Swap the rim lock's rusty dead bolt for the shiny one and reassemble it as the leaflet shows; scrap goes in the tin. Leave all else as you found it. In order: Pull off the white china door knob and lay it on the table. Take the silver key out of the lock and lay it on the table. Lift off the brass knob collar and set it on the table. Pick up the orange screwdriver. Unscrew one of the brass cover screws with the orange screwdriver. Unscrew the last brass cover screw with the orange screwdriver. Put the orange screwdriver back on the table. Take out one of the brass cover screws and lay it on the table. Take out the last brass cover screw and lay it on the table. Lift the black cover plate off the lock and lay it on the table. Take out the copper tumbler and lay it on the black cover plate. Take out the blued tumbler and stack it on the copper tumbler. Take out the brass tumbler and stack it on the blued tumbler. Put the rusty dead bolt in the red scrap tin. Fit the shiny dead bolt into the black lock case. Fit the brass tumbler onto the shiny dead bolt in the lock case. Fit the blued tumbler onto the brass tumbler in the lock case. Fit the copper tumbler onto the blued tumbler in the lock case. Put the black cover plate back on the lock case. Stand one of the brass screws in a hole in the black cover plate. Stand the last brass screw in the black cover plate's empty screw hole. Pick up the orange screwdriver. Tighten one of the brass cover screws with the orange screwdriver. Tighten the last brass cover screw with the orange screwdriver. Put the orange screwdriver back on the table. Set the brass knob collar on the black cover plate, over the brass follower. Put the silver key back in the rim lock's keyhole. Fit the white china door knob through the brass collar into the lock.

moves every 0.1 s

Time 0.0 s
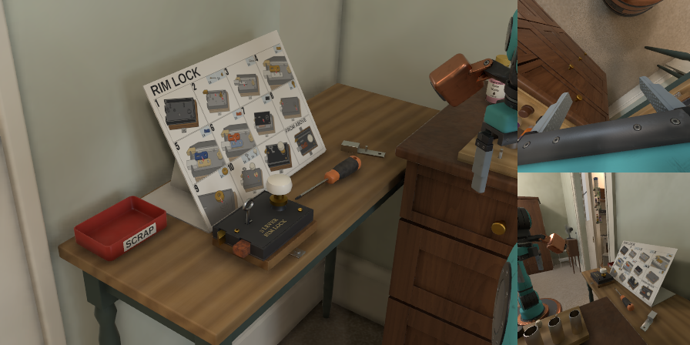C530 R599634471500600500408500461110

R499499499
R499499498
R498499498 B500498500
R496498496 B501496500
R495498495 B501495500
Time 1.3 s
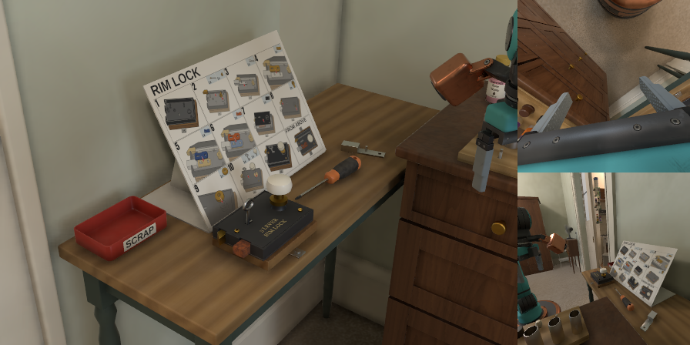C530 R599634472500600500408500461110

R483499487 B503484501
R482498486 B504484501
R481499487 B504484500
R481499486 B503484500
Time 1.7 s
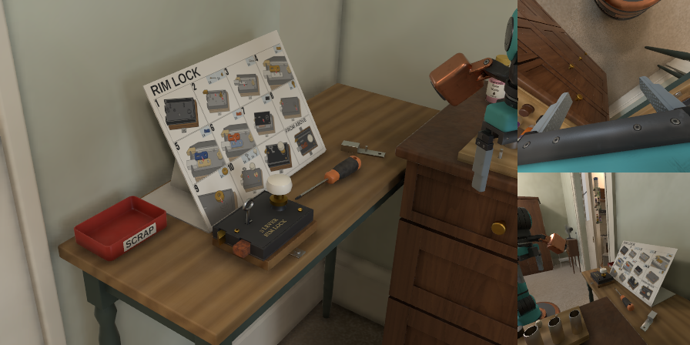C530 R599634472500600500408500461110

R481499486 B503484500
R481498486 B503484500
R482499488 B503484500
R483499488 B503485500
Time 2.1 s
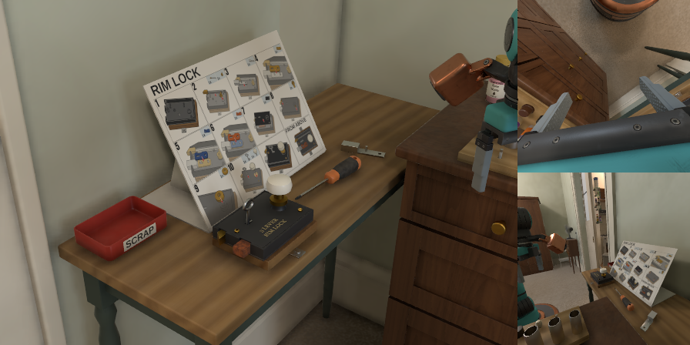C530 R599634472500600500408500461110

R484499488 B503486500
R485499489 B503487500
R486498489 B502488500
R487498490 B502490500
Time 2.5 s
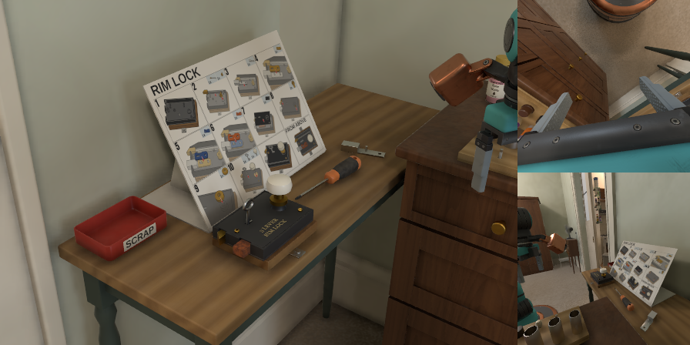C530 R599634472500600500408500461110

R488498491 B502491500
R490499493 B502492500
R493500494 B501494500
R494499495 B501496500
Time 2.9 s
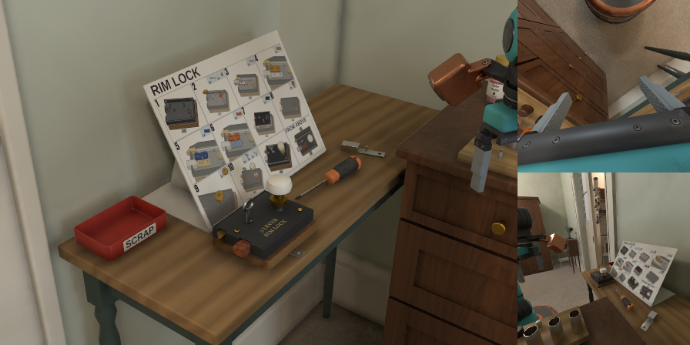C530 R598634472500600500408500461110

R496499496 B500497500
hold
R499499498
hold
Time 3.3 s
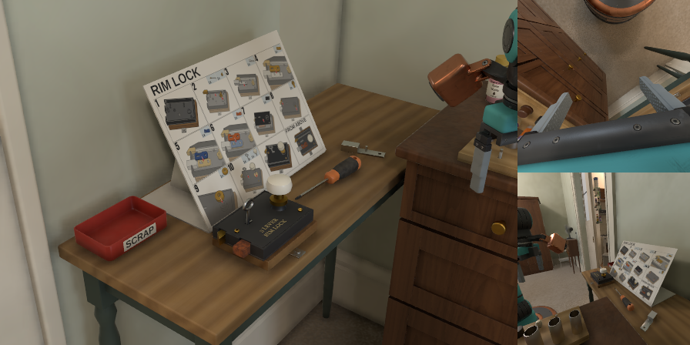C530 R598634471500600500408500461110

hold
hold
R491501502502498501474
R480503507505496502500
R464507514509493504500
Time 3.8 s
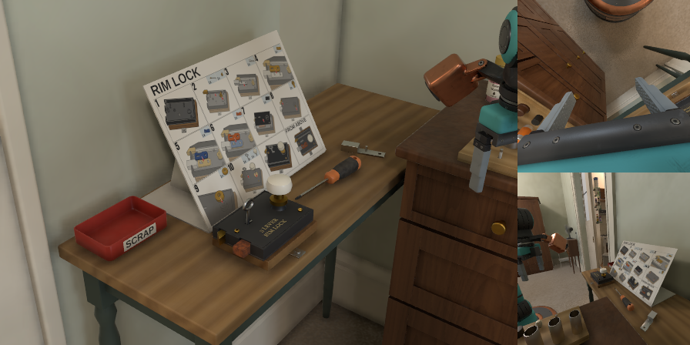C530 R597634472499600501409500460098

R451511520513490506500
R443513526516487509500
R438514529518485511500
R437513531520484514500
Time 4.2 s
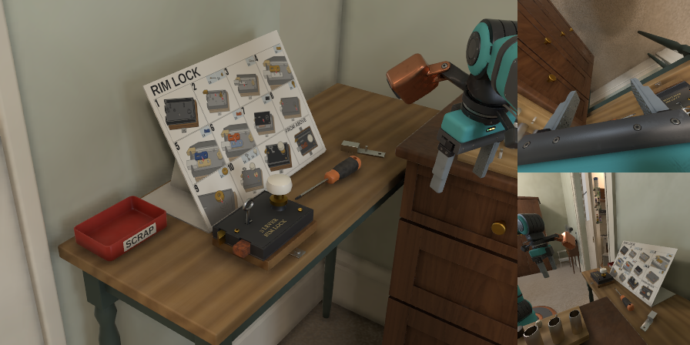C530 R579638480490598516415500448084

R437513531521483515500
R438512531521483517500
R438511531520482517500
R438511531519482518500
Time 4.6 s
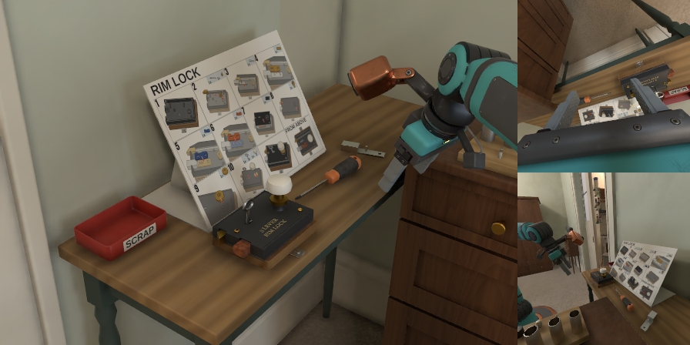C530 R558643490469589533427500432084

R438511531518483519500
R439511531516483520500
R439512531515484520500
R442513530513485518500
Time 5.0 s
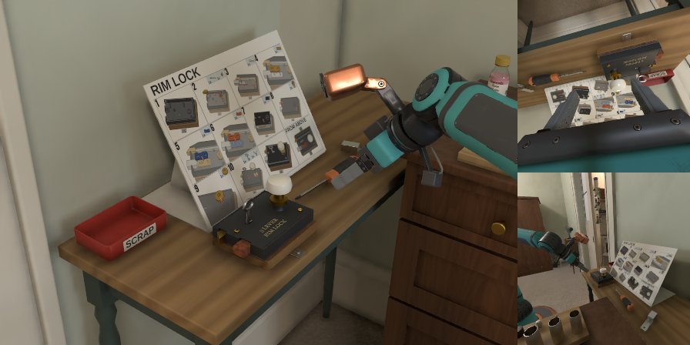C530 R538647500445573539442500419084

R446514528511487516500
R456514522508490513500
R468513516505493510500
R481508509503496506500
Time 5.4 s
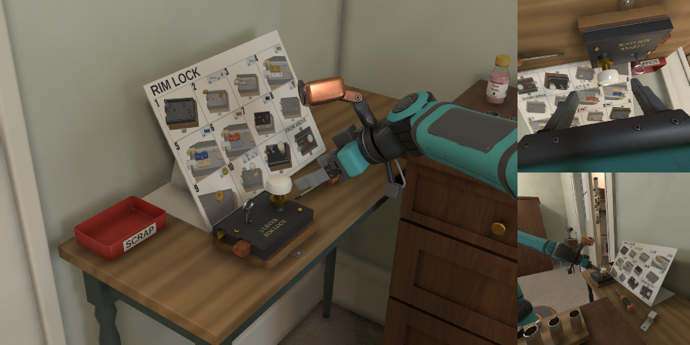C530 R524651507431561538451500413084

hold
hold
hold
hold
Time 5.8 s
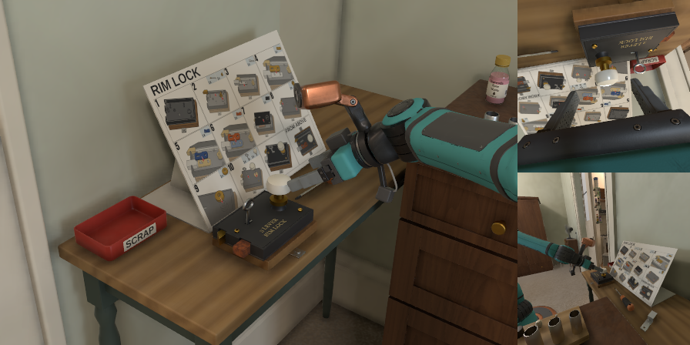C530 R520653509427558538454500411084

R500500499
R499500499500500500480
R493502499
R487505500
R483509502
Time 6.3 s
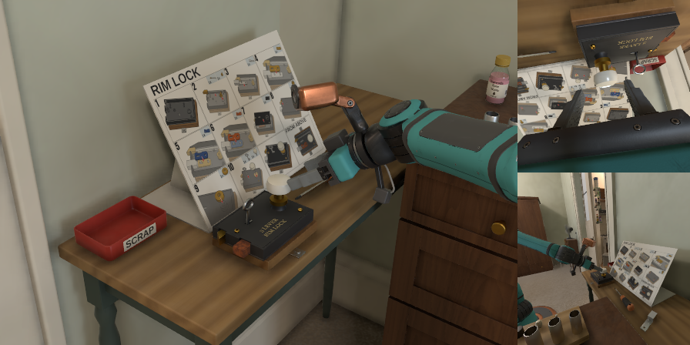C530 R519654509427558538454500411064

R481511505
R480514508
R479515510
R480515510
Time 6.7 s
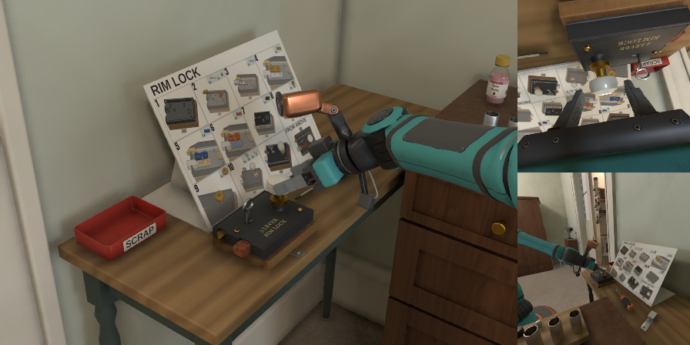C530 R512658511428558538454500411064

R482513509
R489508505
R494504502
R498500500
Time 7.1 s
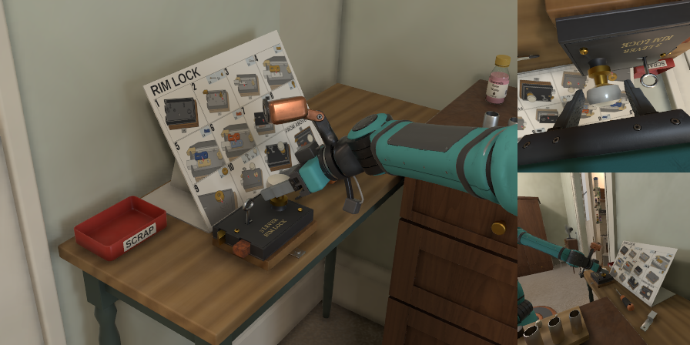C530 R507662514428558538454500411064

R500499499501500500460
R500498499501500500460
R500499499500500500460
R500498499500500500490
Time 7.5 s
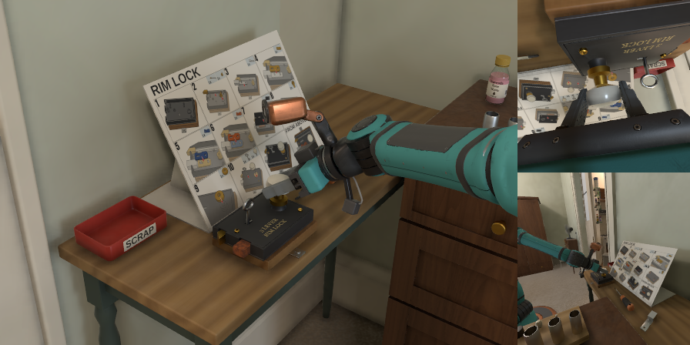C530 R507662514428558538454500411048

R500497499500500500490
R500488499500500500490
R501478499
R501470499
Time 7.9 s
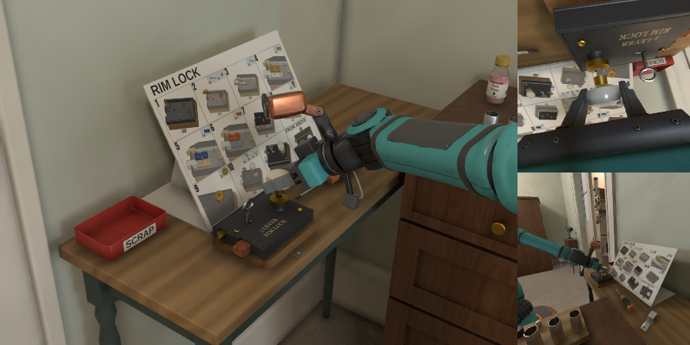C530 R507658514428558538454500411048

R501467499
R500466499500499500500
R499464498500498499500
R492463494498492495500
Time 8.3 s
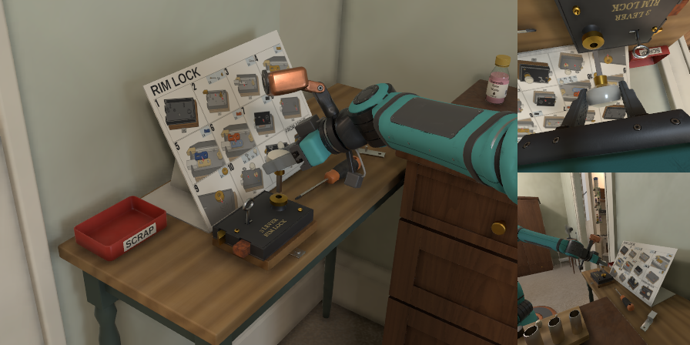C530 R507648514428558537455500411048

R484464489496485490500
R473473484495479485500
R466485480494475482500
R462497478495473481500
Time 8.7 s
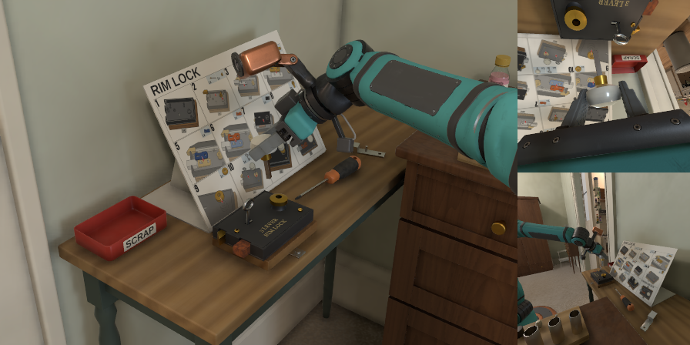C530 R498640509432572517476501403048

R462505478496473480500
R464511479498472479500
R466515480499472478500
R468517481501471478500
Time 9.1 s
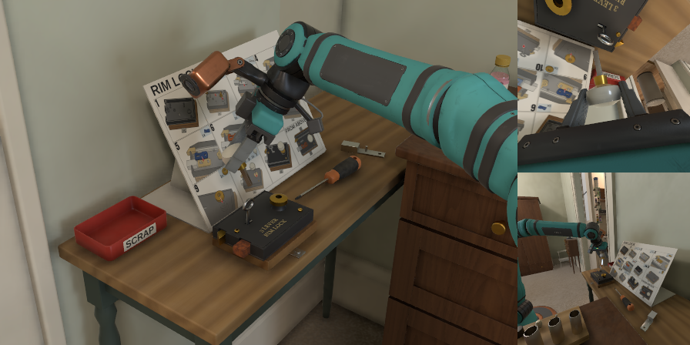C530 R487644502449586497507501400048

R469519482502471478500
R470521483504470478500
R472522485506470479500
R472523486509470479500
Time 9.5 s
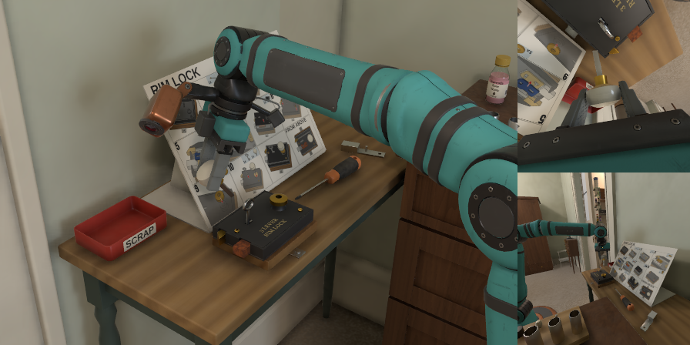C530 R477651497475596489540501408048

R473525488511470480500
R473526488513470481500
R473529490514470482500
R474533491515470483500
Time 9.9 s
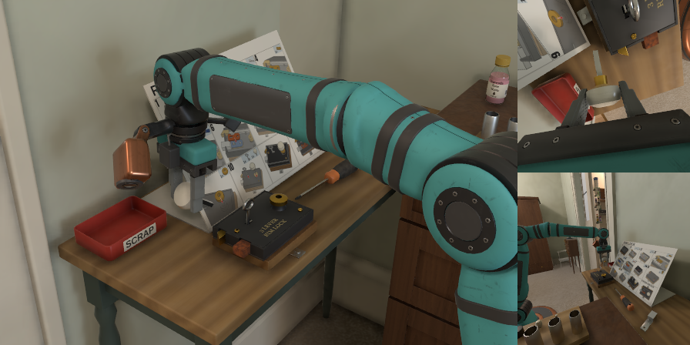C530 R468661494498600500569501427048

R474536492517470484500
R476542494518471486500
R479544495518472488500
R486541497514478492500
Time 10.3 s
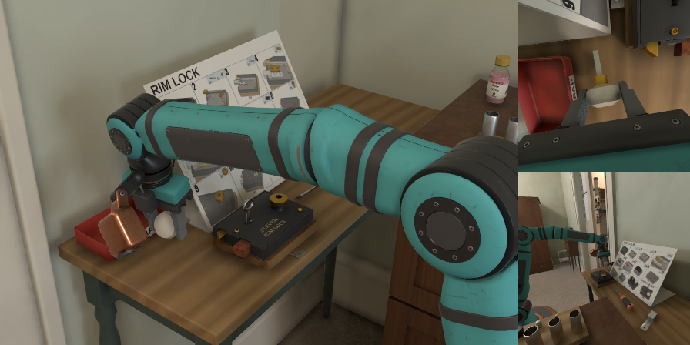C530 R461673492510598518587500450048

R492533498509485495500
R497521499
R500510500502497500500
hold
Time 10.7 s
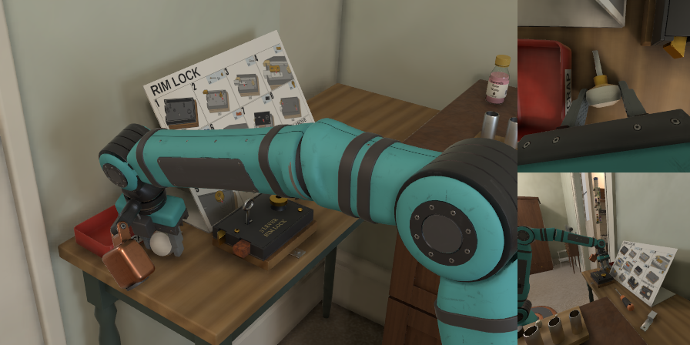C530 R458682492511595528593500462048

hold
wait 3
R502497499
R502496499
hold
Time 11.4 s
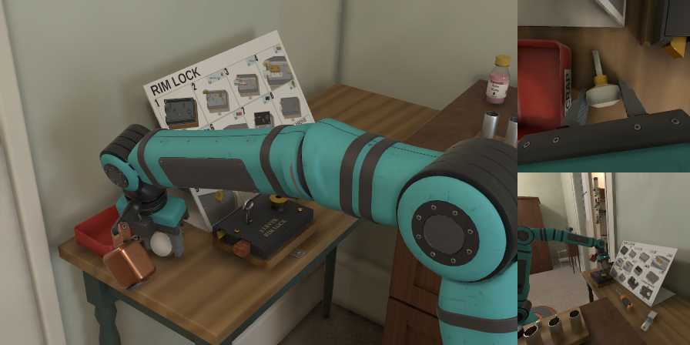C530 R459682492511595528593500462048

R502497499
hold
hold
R501498500500500500516
hold
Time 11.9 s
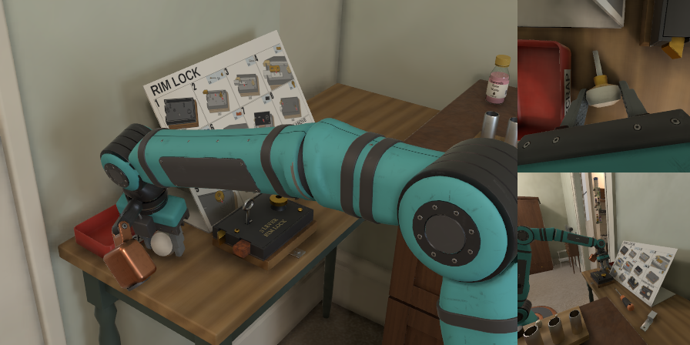C530 R459682492511595528593500462061

hold
hold
R501492499
R501478499
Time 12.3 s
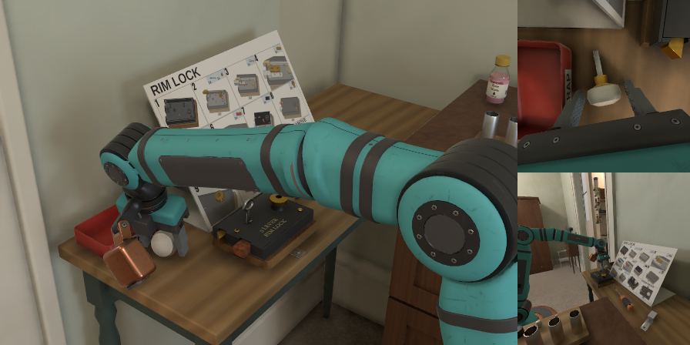C530 R459681492511595528593500462064

R501465499
R501457499
R504457498498503501488
R508460496495507502500
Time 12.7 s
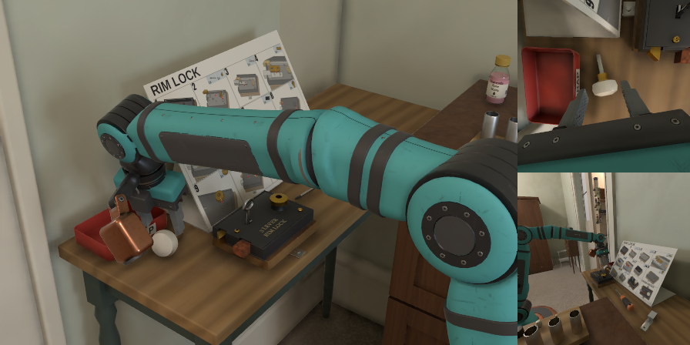C530 R459668491511596527592500461052

R515467493490513505500
R522476489485520508500
R528484486482525511500
R530490485480528514500
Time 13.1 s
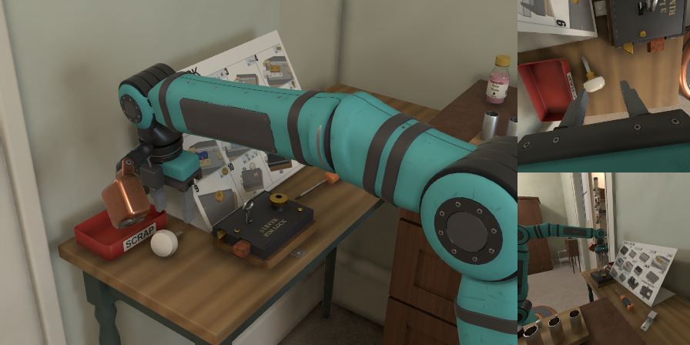C530 R466661488506599509581500442052

R529493486481528516500
R527495488482528517500
R525496489483528519500
R524497490484529520500
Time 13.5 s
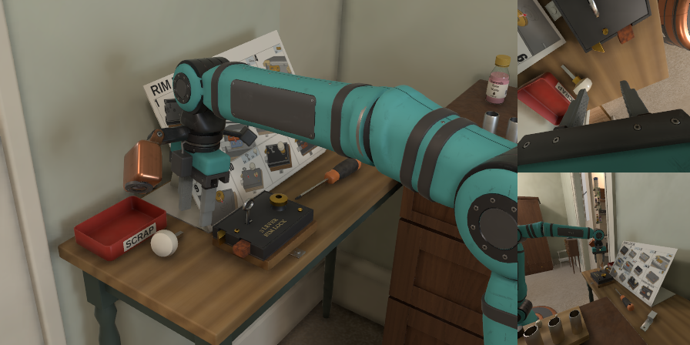C530 R474660484486598489559499419052

R523497492486528521500
R521497494488528522500
R521497496491528522500
R520497497492528523500
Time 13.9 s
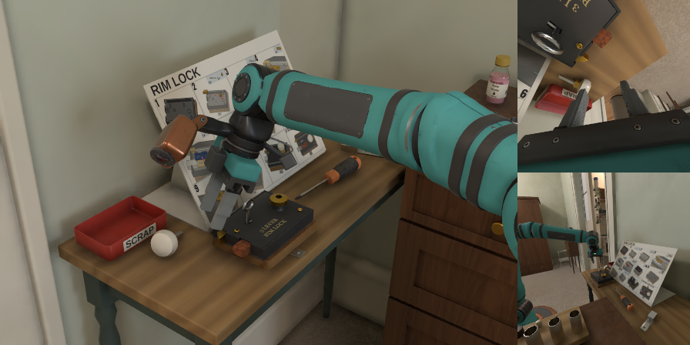C530 R481659482458590485530498405052

R521497498494527523500
R521498500496527523500
R521498501498526523500
R522498503500526522500
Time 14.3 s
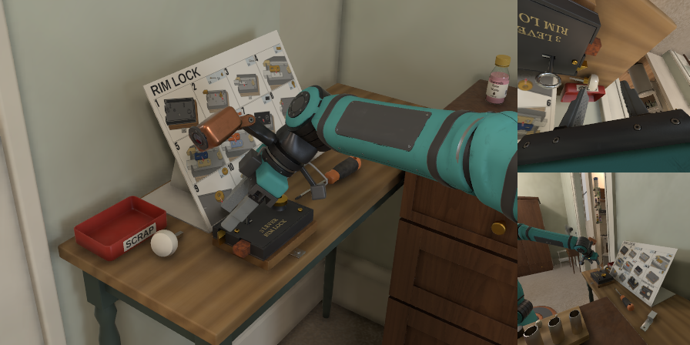C530 R487659482436577494505497400052

R522498504501526522500
R523499505503526522500
R524500507505526522500
R525501509506525521500
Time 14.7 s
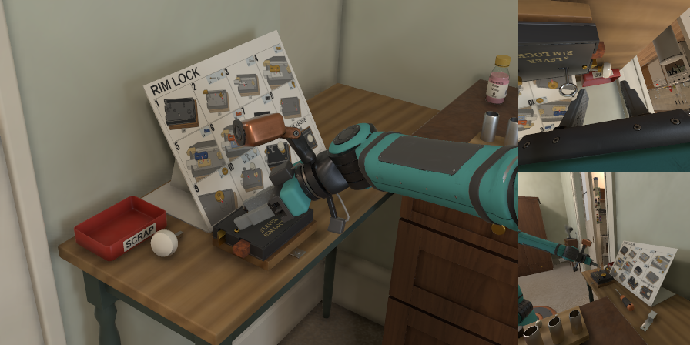C530 R495659485419556520473496404052

R525502514507525520500
R524504519508525519500
R518505523509524518500
R508506525509522515500
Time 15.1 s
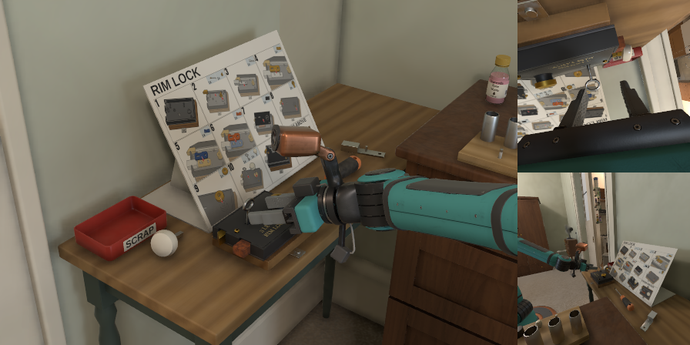C530 R502660491418535546450495414052

R501506521507517511500
R498504513504511506500
R499501505502505503500
hold
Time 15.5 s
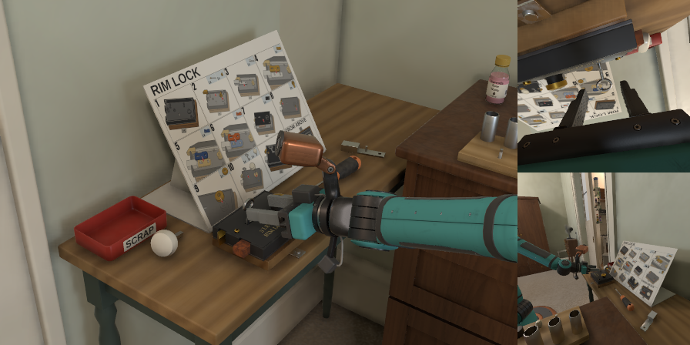C530 R501662495422526557440495420052

hold
R500499500
R499499500
R495501504
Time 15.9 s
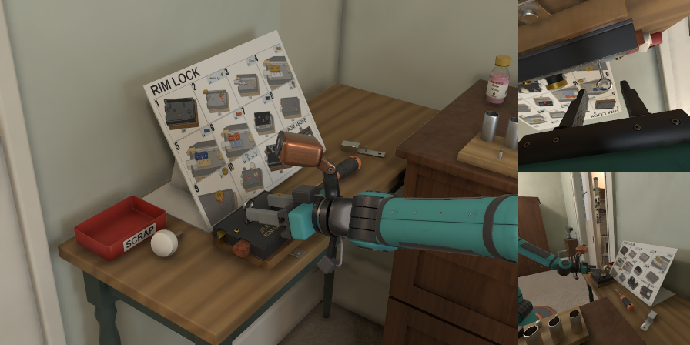C530 R501662495422526557440495420052

R489503508
R485505511
R485505511
R489503507
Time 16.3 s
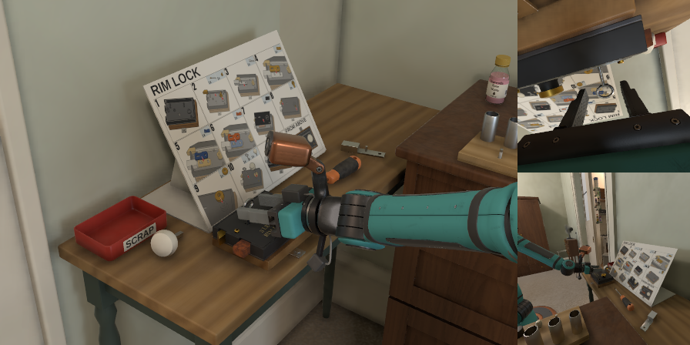C530 R497664499422526557440495420052

hold
hold
hold
R500498499501500500460
R500498499500500500460
